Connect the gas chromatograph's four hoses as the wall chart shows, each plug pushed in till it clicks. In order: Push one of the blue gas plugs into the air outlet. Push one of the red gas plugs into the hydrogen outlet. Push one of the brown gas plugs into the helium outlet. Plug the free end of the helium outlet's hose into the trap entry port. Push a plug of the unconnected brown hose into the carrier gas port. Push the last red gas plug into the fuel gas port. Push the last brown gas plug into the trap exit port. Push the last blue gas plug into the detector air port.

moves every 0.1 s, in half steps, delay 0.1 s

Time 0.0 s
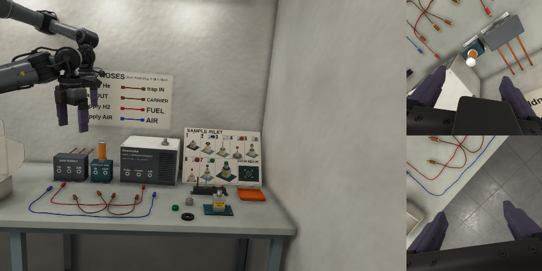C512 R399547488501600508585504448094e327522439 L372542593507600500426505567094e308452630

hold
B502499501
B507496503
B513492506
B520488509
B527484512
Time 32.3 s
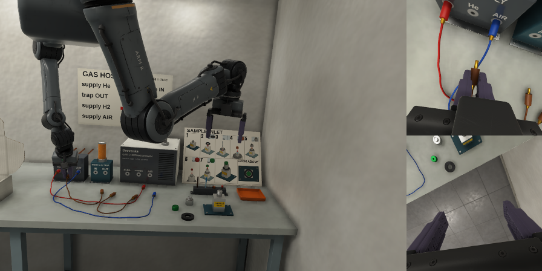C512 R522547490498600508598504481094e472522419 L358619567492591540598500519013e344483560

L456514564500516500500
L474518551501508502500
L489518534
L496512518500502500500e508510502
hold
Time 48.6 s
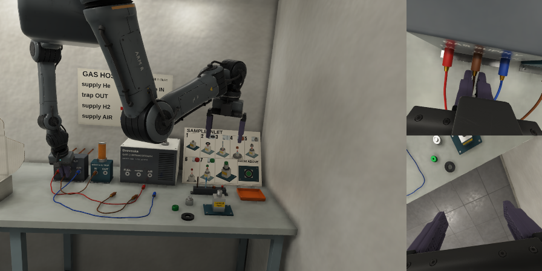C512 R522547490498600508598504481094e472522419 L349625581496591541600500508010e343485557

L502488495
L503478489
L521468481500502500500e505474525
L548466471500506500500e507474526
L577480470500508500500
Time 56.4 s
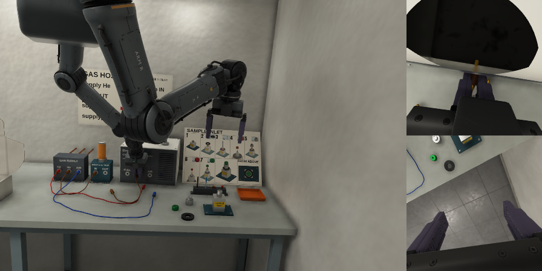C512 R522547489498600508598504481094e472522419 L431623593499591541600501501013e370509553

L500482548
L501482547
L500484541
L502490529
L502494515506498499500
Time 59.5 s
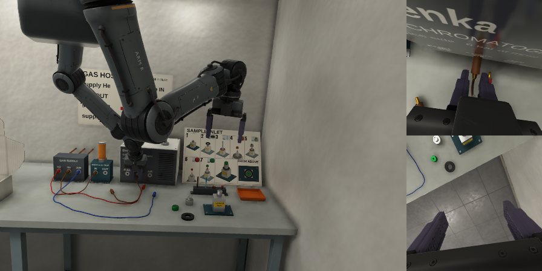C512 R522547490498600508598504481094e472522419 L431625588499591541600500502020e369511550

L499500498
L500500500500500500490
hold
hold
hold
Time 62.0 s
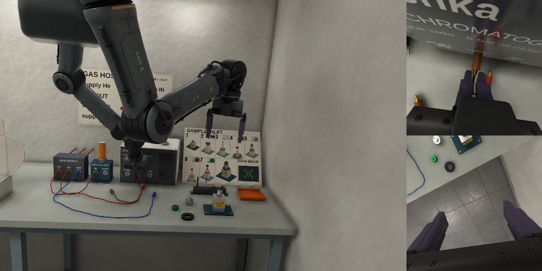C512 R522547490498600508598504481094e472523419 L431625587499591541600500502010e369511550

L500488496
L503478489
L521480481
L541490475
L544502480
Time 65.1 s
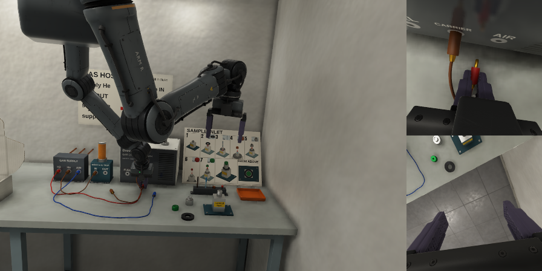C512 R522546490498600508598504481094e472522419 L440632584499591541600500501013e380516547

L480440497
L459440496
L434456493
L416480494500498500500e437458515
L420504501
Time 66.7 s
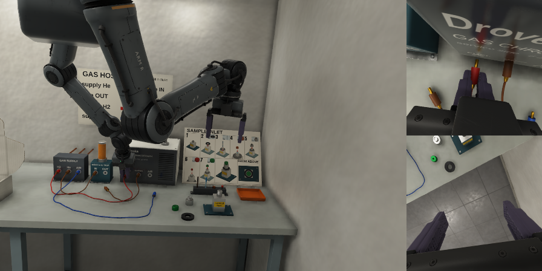C512 R522547490498600508598504481094e472522419 L417623589499591541600500502013e360505552

L498498517
L499496523503500501500
L501492530505498502500
L500490537507498501500
L499488539
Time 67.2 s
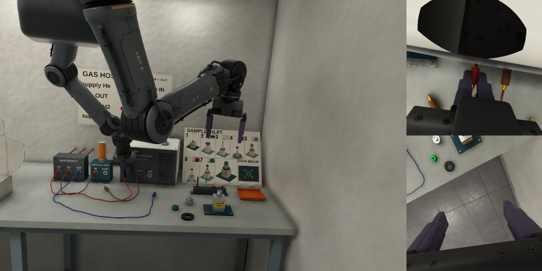C512 R522547490498600508598504481094e472522419 L417623592499591541600501502013e361505553

L499486547509500500500
L499484551511498499500
L500484553
L500482553
L500484546
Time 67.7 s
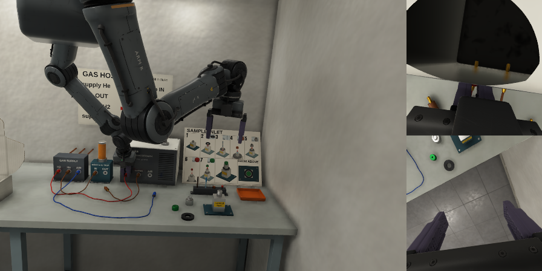C512 R522547489498600508598504481094e472522419 L417623593499591540600500501014e361504553

L500488532509498500500e505496509
L501494518507498501500e506498506
L500498504503498501500
L501502493500498500500
L500502491
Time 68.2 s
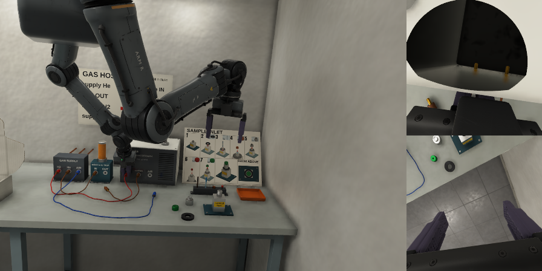C512 R522547490498600508598504481094e472522419 L417623594499591541600500502013e361504554

hold
hold
L499500498500500500500
hold
hold
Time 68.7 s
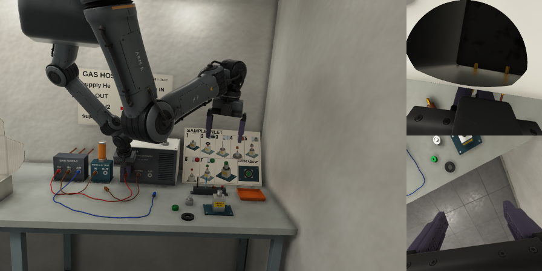C512 R522547490498600508598504481094e472522419 L417623594499591542600500502013e361505553

hold
L500500500
hold
hold
hold
L500500500500500500510
L500500500500500500507
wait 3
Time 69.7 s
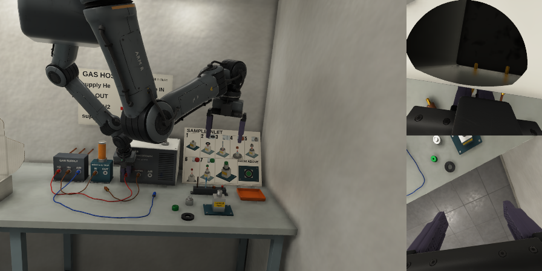C512 R522547490498600508598504481094e472522419 L417623594499591542600500502020e361505553

hold
L500500496
L501504481498500501500
L502508467
L502508462
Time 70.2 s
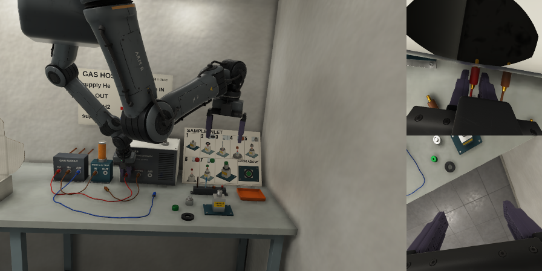C512 R522547490498600508598504481094e472522419 L417624591499591541600500502020e361505553

L500506468
L499502482
hold
hold
L501500502499500498490
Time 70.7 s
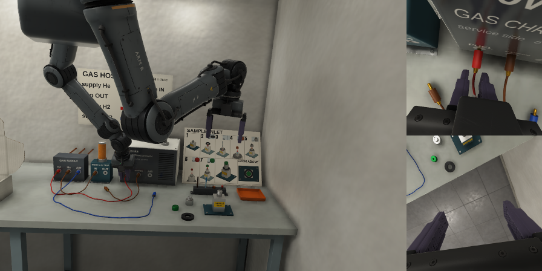C512 R522547490498600508598504481094e472522419 L417625585499591541600500502020e360506551

hold
L498500501500500500500
hold
hold
hold
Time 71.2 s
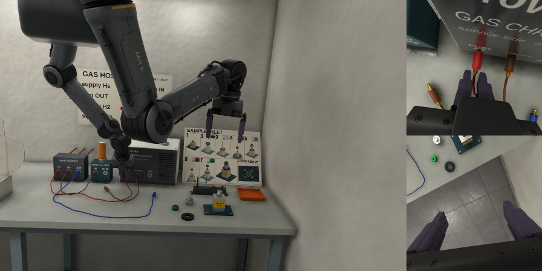C512 R522547490498600508598504481094e472522419 L417625586499591541600500502010e360506551

L501500502
L501498511
L500496521503500501500
L499494523504500500500
L498492533
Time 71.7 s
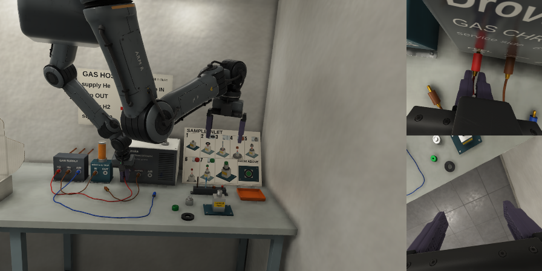C512 R522547490498600508598504481094e472522419 L418625587499591541600500502010e360506551

L498490542507500501500
L498488549
L500486553509498500500
L499484556
L499484556512498500500
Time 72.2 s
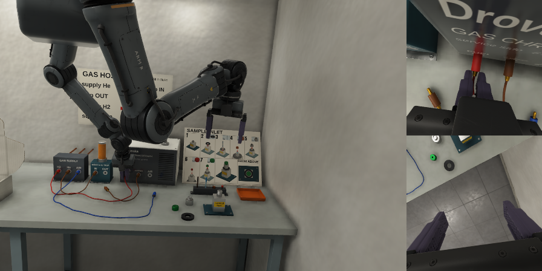C512 R522547489498600508598504481094e472522419 L417625588499591541600500501010e360505552

L500486553512496500500
L499488539509496500500
L500492525504498500500e504498507
L500496509503498501500
L499500498502498499500
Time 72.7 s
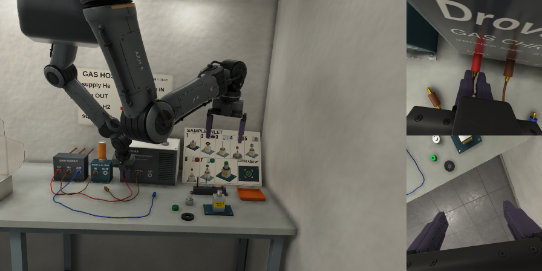C512 R522547490498600508598504481094e472522419 L417625588499592540600500502010e361505552

L501500497
hold
L501500497
hold
hold
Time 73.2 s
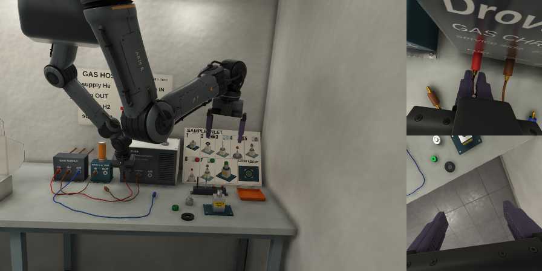C512 R522547490498600508598504481094e472522419 L418625587499591541600500503010e360506551

L500500500500500500513
L500490496
L499480489
L494474481500498500500
L489472476500492500500
L480484472500480500500
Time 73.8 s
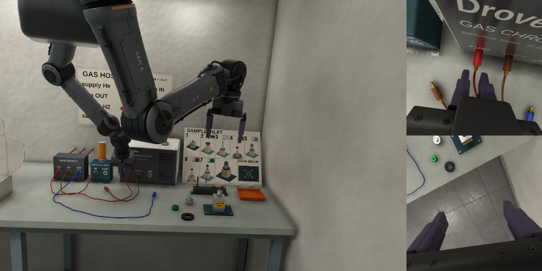C512 R522547490498600508598504481094e472523419 L417622585499591541600500503018e358504552

L474496473500470500500
L474504473500466500500
L473508476501466502500
L472510474500466500500e497514470
L474510473500466500500e495512471
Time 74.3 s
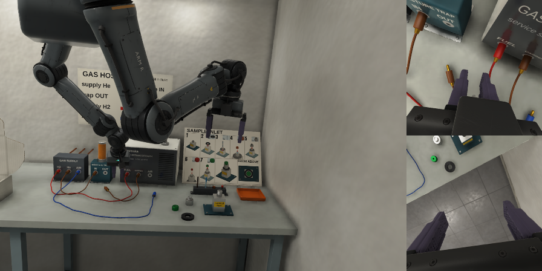C512 R522547490498600508598504481094e472523419 L410620578488591539596500529023e353506545

L473508476500466500500
L474508473500468500500
L476508477500472500500
L481506483501478502500
L491502491500488500500
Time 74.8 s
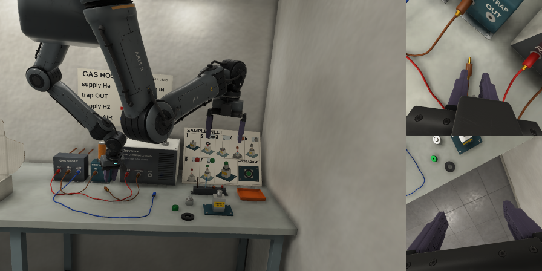C512 R522547490498600508598504481094e472522419 L403622571477591533582500557023e352510535

L496500497500496500500
hold
hold
L501508502
L499516503
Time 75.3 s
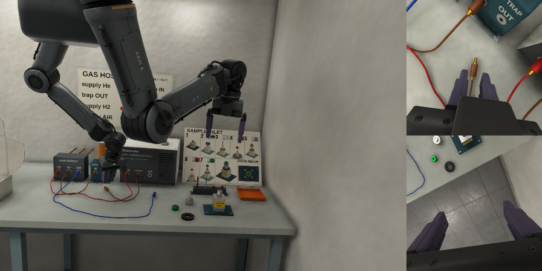C512 R522547490498600508598504481094e472522419 L402622569475591532579500562023e352510533

L497526504
L496536505
L496538505
L499532503
L499524503
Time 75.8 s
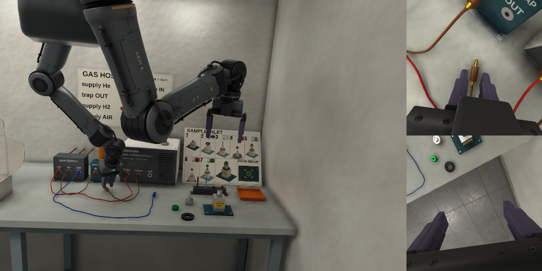C512 R522547490498600508598504481094e472522419 L401630571475591532579500562023e357513533

L499516503
L498508501
hold
L500500500
L500500500500500500477
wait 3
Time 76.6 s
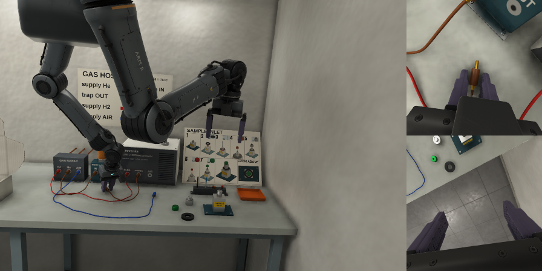C512 R522547490498600508598504481094e472522419 L400634571475591532579500562023e359515533

hold
hold
L500498500500502500500
L501490502500508500500e490488515
L499478503500518500500
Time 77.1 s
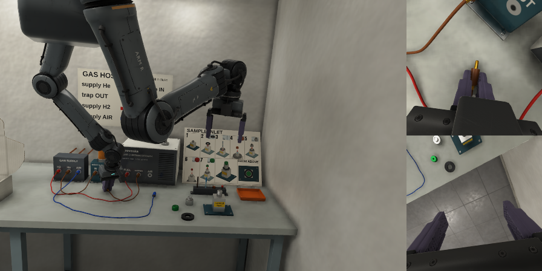C512 R522547490498600508598504481094e472522419 L400634571475591532579500561013e359515533

L497468506500528500500
L492462507500534500500
L489462513500536500500
L483470519500536500500
L477482524500536500500
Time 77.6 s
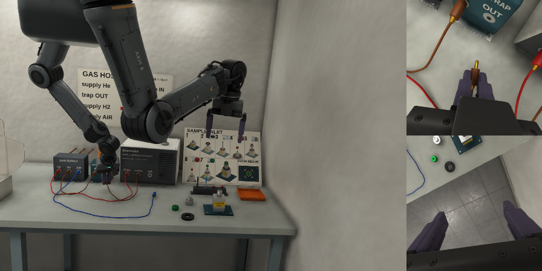C512 R522547490498600508598504481094e472522419 L399625573484591538592500538013e351505542

L473492526500536500500
L475498533500530500500e495466537
L478502538500522500500
L486502536500512500500
L493504525
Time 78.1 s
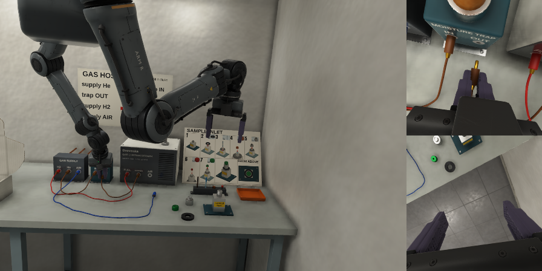C512 R522546490498600508598504481094e472522419 L393623581496591541600500509013e348496552

L499502514
hold
hold
hold
L498500505
L498500513
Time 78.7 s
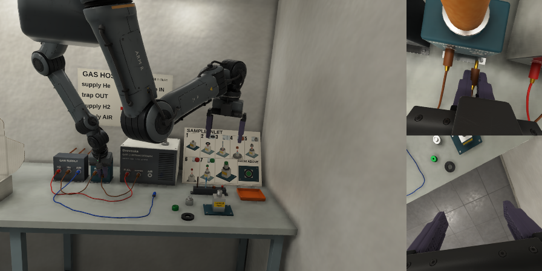C512 R522547490498600508598504481094e472522419 L392623585497591541600500508013e348495552

L497498520
L497498520
L497498520
L499496523503500501500
L499494526
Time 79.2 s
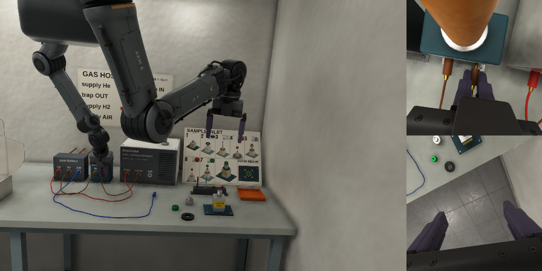C512 R522547490498600508598504481094e472522419 L391623588497591541600500508013e349495553

L499494523504500500500
L501496513504500500500
L501500502502500499510
L500500500500498500507
hold
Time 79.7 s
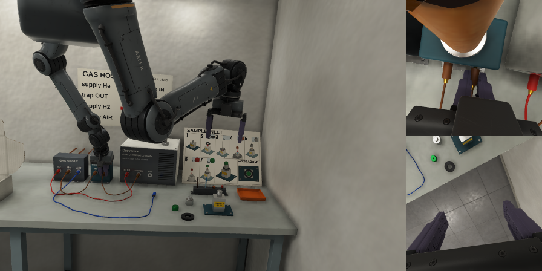C512 R522547490498600508598504481094e472522419 L391623590497591541600500507013e349495554

hold
hold
hold
L501502497
L502502487
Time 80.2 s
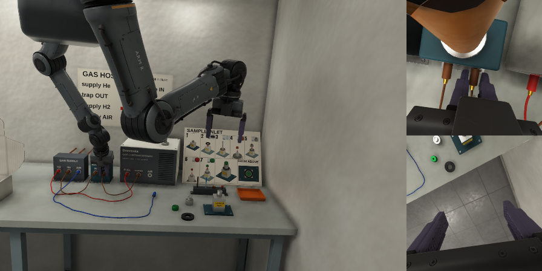C512 R522547490498600508598504481094e472522419 L391623590496591540600500508020e349495553

L501504474
L502508467
L504508466
L504504479
hold
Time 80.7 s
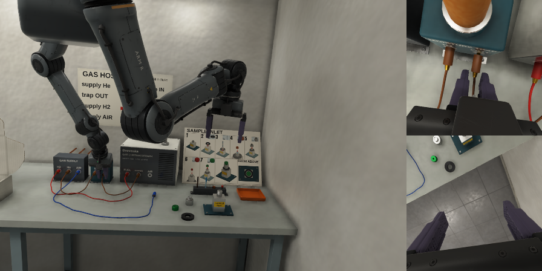C512 R522547490498600508598504481094e472522419 L392625584496591541600500508020e348497551

hold
L498500501500500500490
hold
hold
hold
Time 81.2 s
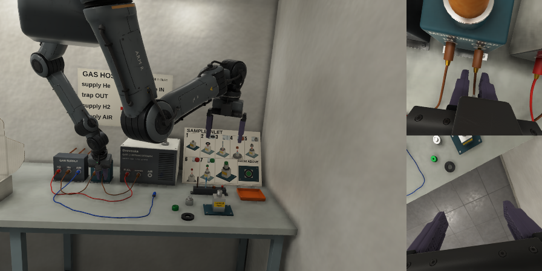C512 R522547490498600508598504481094e472522419 L392625582496591540600500508020e348497551

hold
hold
L501498502e502496508
L501498511502500499500
L500496521
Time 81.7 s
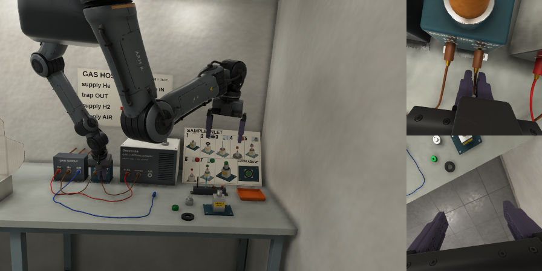C512 R522547490498600508598504481094e472522419 L392625583496591540600500508010e348497551

L497496523503500501500
L497492531507500501500
L497490540
L497488548507500501500
L496486550510500501500
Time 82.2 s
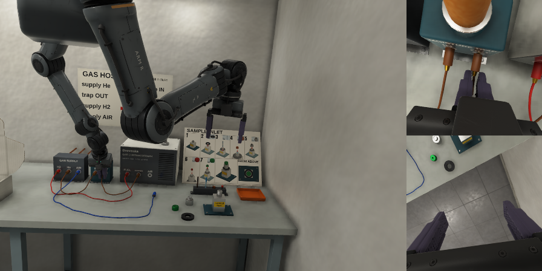C512 R522547489498600508598504481094e472522419 L392625585497591541600500508011e349496552

L496484558
hold
L496484555
L497488543510498501500
L500494528507498501500
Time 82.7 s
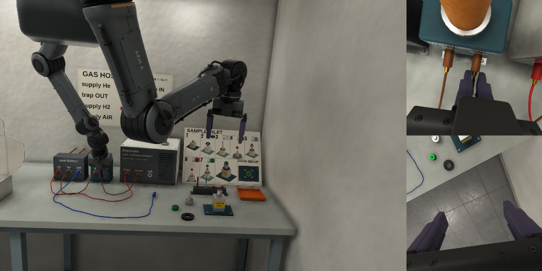C512 R522547489498600508598504481094e472522419 L392625585497591540600500507011e349496553

L500498512504500500500
L502500499502500499500
L501502497500500500500
L501502497
hold
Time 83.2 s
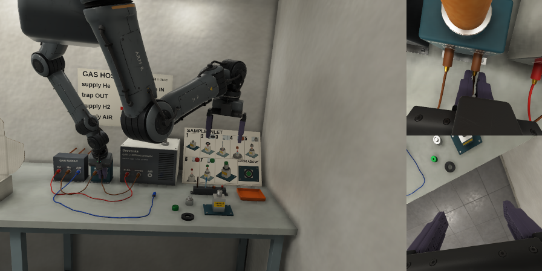C512 R522547490498600508598504481094e472522419 L392625585497592540600500508010e348497552

hold
hold
hold
L501488493500500500513
L505476488e491482512
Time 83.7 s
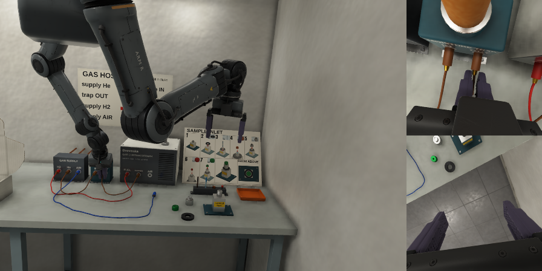C512 R522547490498600508598504481094e472522419 L392625584497591540600500508010e348497551

L523470480e496484514
L552468473
L578482468
L596498471
L603506472500502500500
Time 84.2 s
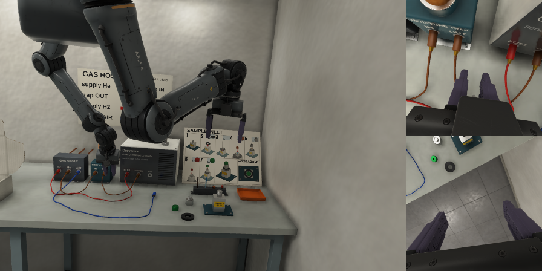C512 R522547490498600508598504481094e472522419 L405618578497591540600500508023e349496552

L604506474
L603504472
L603504472e565546489
L602506473500502500500
L601506475
